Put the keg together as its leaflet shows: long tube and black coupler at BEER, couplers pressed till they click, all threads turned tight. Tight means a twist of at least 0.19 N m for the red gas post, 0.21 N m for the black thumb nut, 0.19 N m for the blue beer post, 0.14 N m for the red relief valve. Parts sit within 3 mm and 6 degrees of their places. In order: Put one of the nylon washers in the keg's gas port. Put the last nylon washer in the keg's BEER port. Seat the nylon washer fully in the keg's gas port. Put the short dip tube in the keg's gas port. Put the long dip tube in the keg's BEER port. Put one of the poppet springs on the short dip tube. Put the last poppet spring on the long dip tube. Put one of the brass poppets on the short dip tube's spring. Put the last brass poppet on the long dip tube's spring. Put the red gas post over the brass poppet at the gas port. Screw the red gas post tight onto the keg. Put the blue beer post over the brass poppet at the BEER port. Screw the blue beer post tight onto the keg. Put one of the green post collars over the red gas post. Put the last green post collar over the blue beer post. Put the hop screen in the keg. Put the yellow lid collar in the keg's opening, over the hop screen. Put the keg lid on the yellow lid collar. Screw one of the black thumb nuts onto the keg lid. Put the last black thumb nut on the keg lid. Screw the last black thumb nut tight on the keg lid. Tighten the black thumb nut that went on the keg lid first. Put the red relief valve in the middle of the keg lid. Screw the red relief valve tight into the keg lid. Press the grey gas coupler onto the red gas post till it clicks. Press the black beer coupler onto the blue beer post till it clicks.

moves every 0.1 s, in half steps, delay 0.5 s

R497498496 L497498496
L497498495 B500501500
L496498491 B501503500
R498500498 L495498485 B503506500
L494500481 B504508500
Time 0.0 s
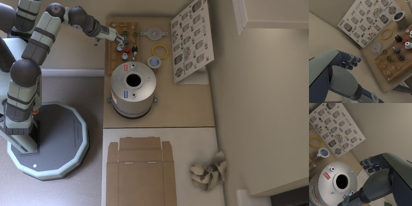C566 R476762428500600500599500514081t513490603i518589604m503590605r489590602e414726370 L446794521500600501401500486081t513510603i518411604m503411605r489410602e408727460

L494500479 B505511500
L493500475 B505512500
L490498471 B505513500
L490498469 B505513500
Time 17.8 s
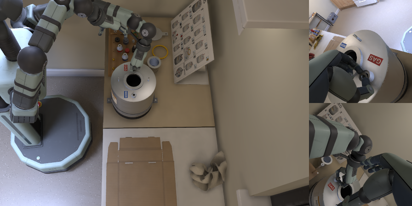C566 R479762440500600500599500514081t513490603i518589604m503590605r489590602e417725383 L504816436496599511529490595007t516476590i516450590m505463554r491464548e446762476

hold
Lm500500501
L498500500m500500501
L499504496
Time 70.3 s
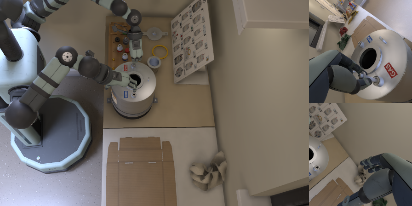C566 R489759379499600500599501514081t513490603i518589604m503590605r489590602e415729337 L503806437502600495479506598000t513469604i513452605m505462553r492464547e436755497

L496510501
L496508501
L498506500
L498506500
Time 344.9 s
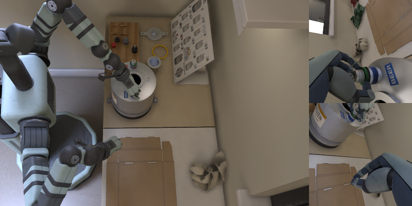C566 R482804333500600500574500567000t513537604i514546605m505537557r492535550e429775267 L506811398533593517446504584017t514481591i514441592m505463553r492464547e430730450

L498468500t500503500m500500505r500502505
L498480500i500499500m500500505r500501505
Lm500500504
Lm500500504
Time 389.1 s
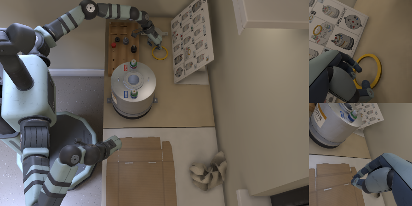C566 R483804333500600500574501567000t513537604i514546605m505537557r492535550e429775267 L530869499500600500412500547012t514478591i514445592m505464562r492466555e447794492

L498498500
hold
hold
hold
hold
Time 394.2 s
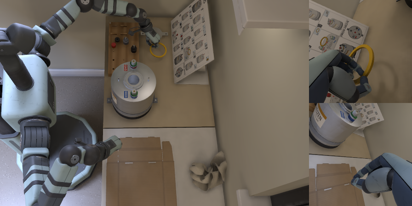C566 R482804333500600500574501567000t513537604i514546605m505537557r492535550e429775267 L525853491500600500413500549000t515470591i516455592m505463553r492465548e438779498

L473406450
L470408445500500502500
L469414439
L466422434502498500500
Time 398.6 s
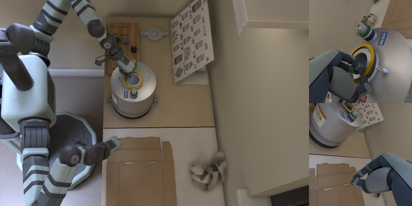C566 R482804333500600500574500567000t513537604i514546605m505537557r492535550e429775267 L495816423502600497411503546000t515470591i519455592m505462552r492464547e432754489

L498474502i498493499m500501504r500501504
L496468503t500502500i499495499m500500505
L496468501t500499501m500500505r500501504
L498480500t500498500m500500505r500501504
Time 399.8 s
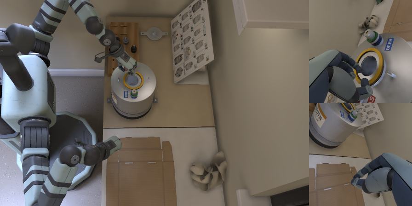C566 R483804333500600500574500567000t513537604i514546605m505537557r492535550e429775267 L495809423501600497411503545007t514474590i515447591m505463561r492466555e430751488

L575520509502500502500
L561530508502500502500
L534534505
L511532502
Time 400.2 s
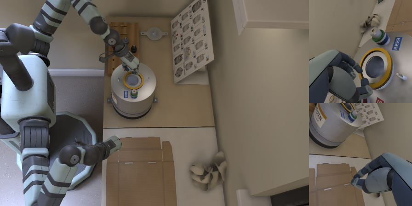C566 R482804333500600500574500567000t513537604i514546605m505537557r492535550e429775267 L504809424501600498411502545006t514474591i515447591m505464562r492466555e434751485

L498520500e509516504
L494506499e505510505
L494500499
hold
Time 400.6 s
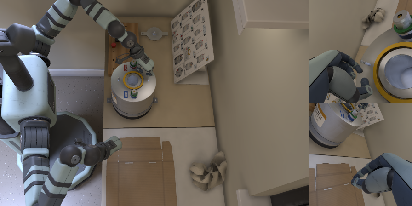C566 R483804332500600500574500567000t513537604i514546605m505537557r492535550e429775267 L517814426499600500411499545006t514474591i515447591m505464562r492466555e441753480

L496498499
L496498499
hold
L496498501
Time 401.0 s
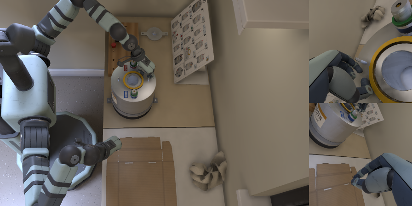C566 R482804333500600500574500567000t513537604i514546605m505537557r492535550e429775267 L517818425500600500410500545006t514474591i515447591m505464562r492466555e443756480

L498496502
L501492504
L501486504
L498478502
L490466502
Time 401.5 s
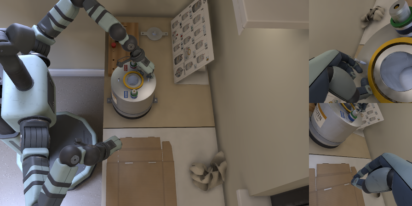C566 R482804333500600500574500567000t513537604i514546605m505537557r492535550e429775267 L517818425500600500410500544006t514474591i515447591m505464562r492466555e443755480

L478458501
L451462498
L427470495
L419484494
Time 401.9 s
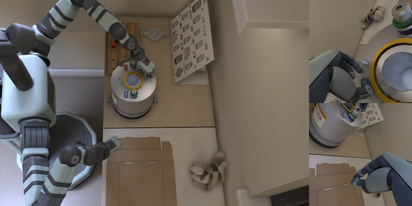C566 R483804333500600500574500567000t513537604i514546605m505537557r492535550e429775267 L517816425499600500410500545006t514474591i515447591m505464562r492466555e443755479

L427496495502500500500
L446508497e483504518
L465514499
L482510500
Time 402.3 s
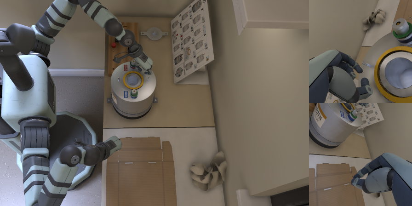C566 R483804332500600500574500567000t513537604i514546605m505537557r492535550e429775267 L510808425500600500411500545006t514474591i515447591m505464562r492466555e436750482

hold
hold
hold
hold
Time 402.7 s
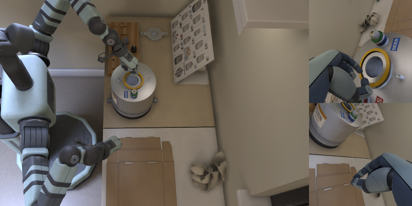C566 R482804333500600500574500567000t513537604i514546605m505537557r492535550e429775267 L497807423500600500410500545006t514474591i515447591m505464562r492466555e431749485

L519498504
L544498505
L565502507
L577508507
L575518507
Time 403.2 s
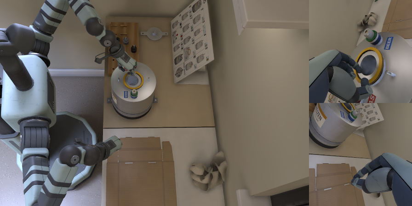C566 R482804333500600500574500567000t513537604i514546605m505537557r492535550e429775267 L495809423500600500410500545006t514474591i515447591m505464562r492466555e431750486

L563528507498500498500
L536534505
L511534502
L496520501
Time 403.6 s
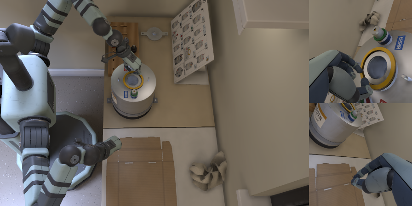C566 R482804333500600500574500567000t513537604i514546605m505537557r492535550e429775267 L506809424500600500410499545006t514474591i515447591m505464562r492466555e437751482

L492506500
L493498497
L493498497
hold
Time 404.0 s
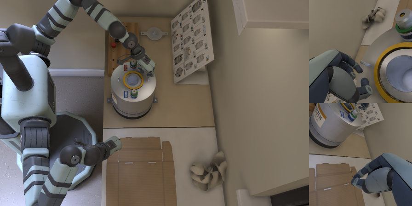C566 R483804332500600500574500567000t513537604i514546605m505537557r492535550e429775267 L517815425500600500410500545006t514474591i515447591m505464562r492466555e442754479

L496498499
L496498501
hold
L498496502
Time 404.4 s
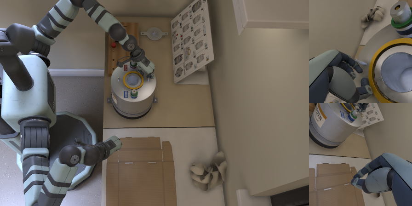C566 R482804333500600500574500567000t513537604i514546605m505537557r492535550e429775267 L517817425500600500410500544006t514474591i515447591m505464562r492466555e443755479

L501492504
L501486504
L498480502
L490468502
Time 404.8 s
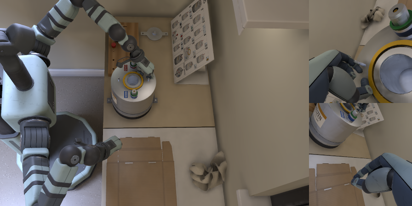C566 R482804333500600500574500567000t513537604i514546605m505537557r492535550e429775267 L516817424500600500410500545006t514474591i515447591m505464562r492466555e443755479

L478458501
L453460498e474486514
L428472497e466488525
L420486498e465490528
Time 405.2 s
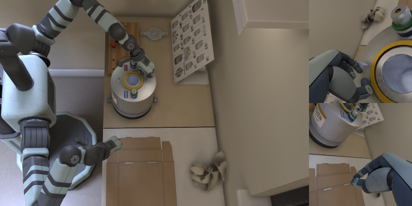C566 R483804333500600500574500567000t513537604i514546605m505537557r492535550e429775267 L517815425500600500410500545006t514474591i515447591m505464562r492466555e442754479

L426498499e468494523
L445508499e481502516
L465514499
L484510499
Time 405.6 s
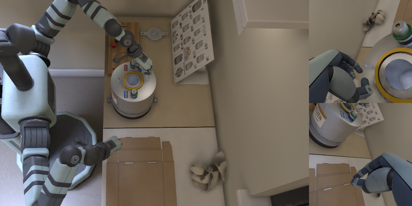C566 R483804332500600500574500567000t513537604i514546605m505537557r492535550e429775267 L510808424500600500410500545006t514474591i515447591m505464562r492466555e436750482

hold
hold
L496498501502500500500
hold
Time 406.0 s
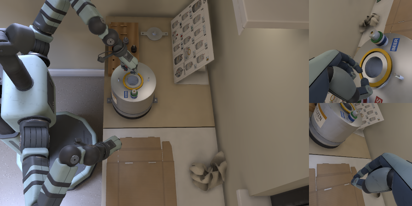C566 R482804333500600500574500567000t513537604i514546605m505537557r492535550e429775267 L496808423500600499410501545006t514474591i515447591m505464562r492466555e431750487

hold
hold
L490498480
L479500455
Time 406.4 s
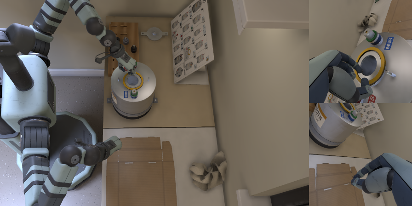C566 R483804333500600500574501567000t513537604i514546605m505537557r492535550e429775267 L495809423500600499410500545006t514474591i515447591m505464562r492466555e431750487

L471512441
L471528439
L479538459
L491538486
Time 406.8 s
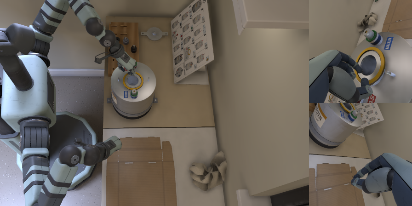C566 R482804333500600500574500567000t513537604i514546605m505537557r492535550e429775267 L495809423500600500410500544006t514474591i515447591m505464562r492466555e431749485

L498524502
L502508508
L504500509
L504498507
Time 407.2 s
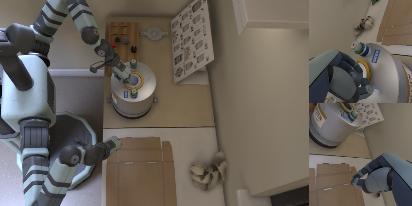C566 R482804332500600500574500567000t513537604i514546605m505537557r492535550e429775267 L490813410500600500411500545006t514474591i515447591m505464562r492466555e436747478

L503498505
L503500505
hold
hold
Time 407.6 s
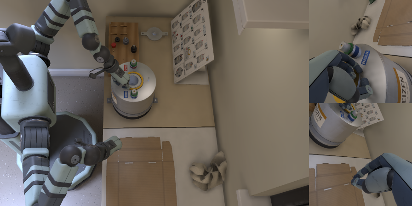C566 R483804333500600500574501567000t513537604i514546605m505537557r492535550e429775267 L490817410500600500411500545006t514474591i515447591m505464562r492466555e437748478

L496496501
L494492499
L493486497
L496478501
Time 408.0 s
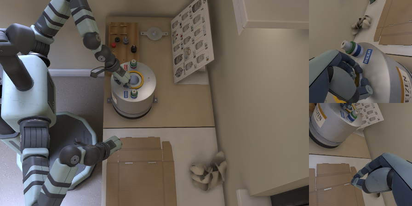C566 R482804332500600500574500567000t513537604i514546605m505537557r492535550e429775267 L491817410500600500411500545006t514474591i515447591m505464562r492466555e437748479

L500464508
L504454518
L512462540e481506524
L520478559e483518536
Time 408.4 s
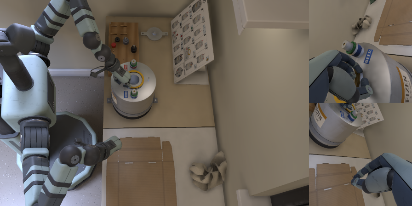C566 R483804333500600500574500567000t513537604i514546605m505537557r492535550e429775267 L491816410500600500411500545006t514474591i515447591m505464562r492466555e437748479

L517498554e490520533
L510512537
L504510518
hold
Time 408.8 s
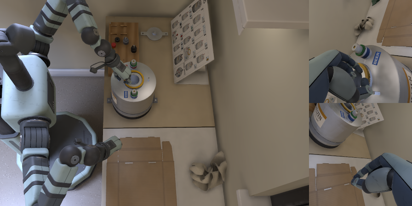C566 R482804332500600500574500567000t513537604i514546605m505537557r492535550e429775267 L492808413500600500411500545006t514474591i515447591m505464562r492466555e434746479

L498498500
hold
hold
L519502504
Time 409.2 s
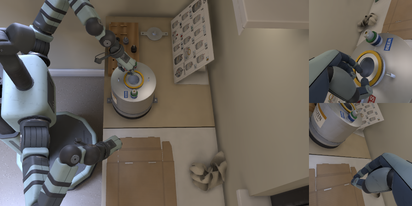C566 R483804333500600500574501567000t513537604i514546605m505537557r492535550e429775267 L495809423500600500411500545006t514474591i515447591m505464562r492466555e431750487

L542506506
L563510507
L576512511498500500500
L578516512
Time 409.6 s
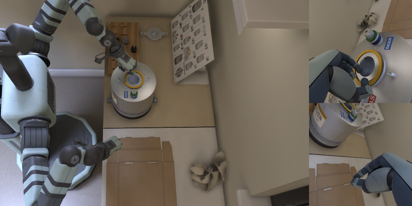C566 R482804333500600500574500567000t513537604i514546605m505537557r492535550e429775267 L495809423500600500410500545006t514474591i515447591m505464562r492466555e431750487

L568520511
L540526506
L515528503
L500518502
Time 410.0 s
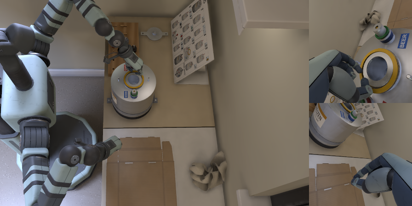C566 R482804333500600500574500567000t513537604i514546605m505537557r492535550e429775267 L506810424500600500410500545006t514474591i515447591m505464562r492466555e435751484

L494506501
L494500499
hold
L496498499
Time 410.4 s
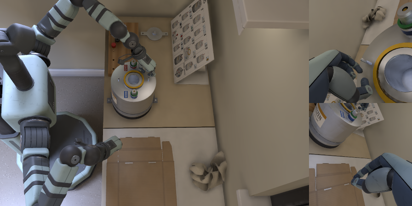C566 R483804332500600500574500567000t513537604i514546605m505537557r492535550e429775267 L518817426500600500410500545006t514474591i515447591m505464562r492466555e443755479

L496498499
hold
L496498501
L498496502
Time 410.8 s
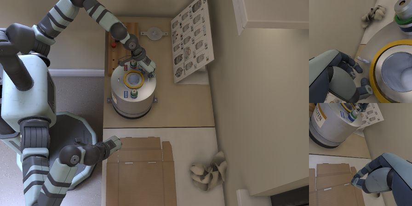C566 R482804333500600500574500567000t513537604i514546605m505537557r492535550e429775267 L518817426500600500410500544006t514474591i515447591m505464562r492466555e443755480

L501492504
L501486504
L496480503
L488468500
L477458499
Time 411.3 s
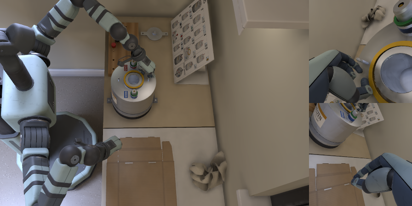C566 R482804333500600500574500567000t513537604i514546605m505537557r492535550e429775267 L518817426500600500410500544006t514474591i515447591m505464562r492466555e443755479

L450460496e474486514
L423472493e464488526
L417486493e463490526
L423498493e470492521
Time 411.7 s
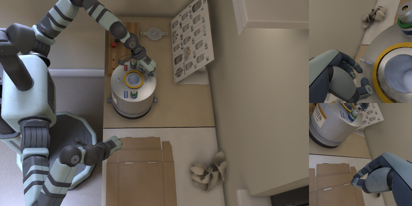C566 R483804333500600500574500567000t513537604i514546605m505537557r492535550e429775267 L518814426500600500410500544006t514474591i515447591m505464562r492466555e442753479

L444508495e481498516
L463514498e492504510
L482510500
hold
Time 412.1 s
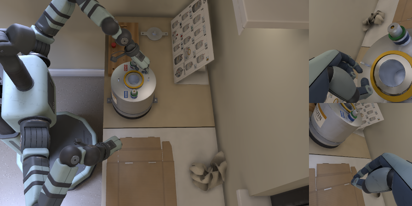C566 R482804332500600500574500567000t513537604i514546605m505537557r492535550e429775267 L506807424500600500410500545006t514474591i515447591m505464562r492466555e434750484

hold
hold
L498498500502500500500
hold
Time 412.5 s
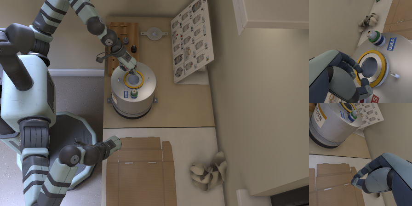C566 R482804333500600500574500567000t513537604i514546605m505537557r492535550e429775267 L496808423500600499410500544006t514474591i515447591m505464562r492466555e431750487

L498500500
hold
hold
hold
L517502505
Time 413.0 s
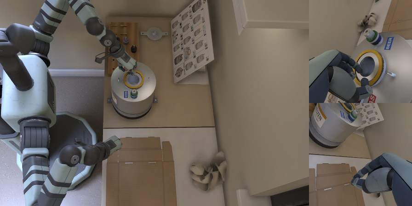C566 R482804333500600500574500567000t513537604i514546605m505537557r492535550e429775267 L495809423500600500410500545006t514474591i515447591m505464562r492466555e431750486

L538506508
L560510512
L574512513498500500500
L576516513
L566520511
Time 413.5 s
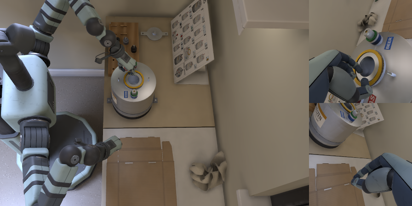C566 R482804333500600500574500567000t513537604i514546605m505537557r492535550e429775267 L497809423500600500410500544006t514474591i515447591m505464562r492466555e432750486

L538526508
L513528505
L498518500
L493506497
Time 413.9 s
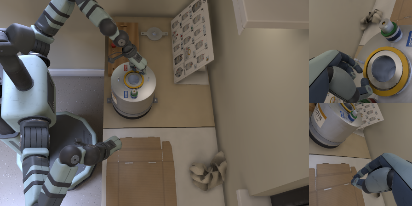C566 R483804333500600500574500567000t513537604i514546605m505537557r492535550e429775267 L512812426499600500410499544006t514474591i515447591m505464562r492466555e439753482

L493500497
L493498497
hold
L496498499
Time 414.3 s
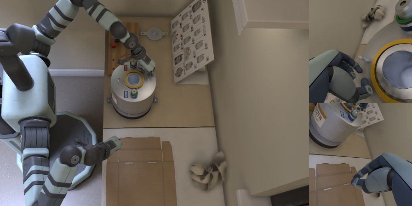C566 R482804333500600500574500567000t513537604i514546605m505537557r492535550e429775267 L517817427499600500410500544006t514474591i515447591m505464562r492466555e442755480

hold
hold
L498496502
L501492504
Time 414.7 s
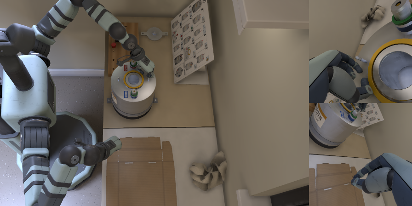C566 R482804333500600500574500567000t513537604i514546605m505537557r492535550e429775267 L517817426500600500410500544006t514474591i515447591m505464562r492466555e442755480

L501486504
L497480505
L490468502e494492499
L479458498e486488503
L452462496e474482512
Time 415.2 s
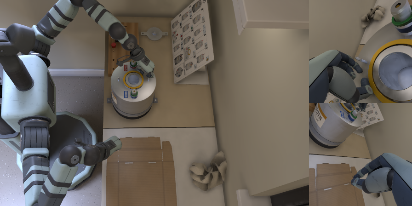C566 R482804333500600500574500567000t513537604i514546605m505537557r492535550e429775267 L517817426500600500410500544006t514474591i515447591m505464562r492466555e442755480

L427470493e464482522
L420484490e464488524
L427498493e472494520
L446508495e480498514
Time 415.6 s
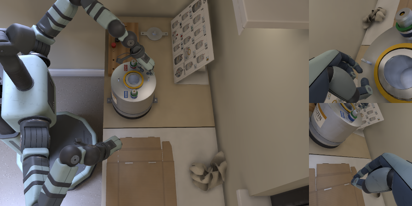C566 R483804333500600500574500567000t513537604i514546605m505537557r492535550e429775267 L515811426500600500410500544006t514474591i515447591m505464562r492466555e440753480

L465514497e492502510
L484510499e499504504
hold
L496498501
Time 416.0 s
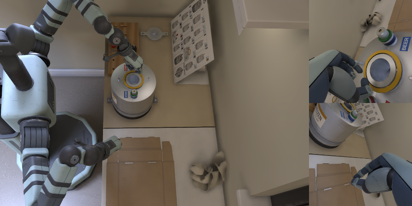C566 R482804333500600500574500567000t513537604i514546605m505537557r492535550e429775267 L500807424500600500410500544006t514474591i515447591m505464562r492466555e432750485

L496498501
hold
hold
hold
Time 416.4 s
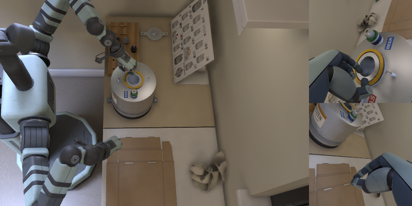C566 R483804333500600500574501567000t513537604i514546605m505537557r492535550e429775267 L495809423500600499410500544006t514474591i515447591m505464562r492466555e431750487

Lt500503503i499496505m500500504
Lt500512511i499485512m499496519
Lt500526514i501473513m498477537
Lt499531509i503471507m499457538
Lt498525502i504482501m500455523
Li505490499m502466507
